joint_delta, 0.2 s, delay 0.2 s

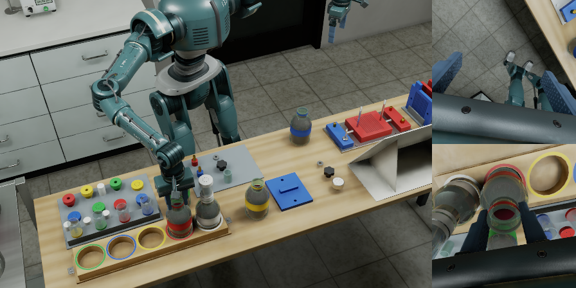R joints 84 66 -94 70 91 -80 27, 492 -498 970, 0 0 -100, -37 -93 0, 40. L joints 105 84 -91 110 -84 102 -136, 372 419 1119, 1 0 -100, 29 -96 1, 110. Torso joints 470. Base. Camera 1334 -1057 2169, -55 47 -69, 68 73 -3

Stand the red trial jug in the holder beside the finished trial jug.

R470492500488499530496514 L500501500500500499499500 B500500500
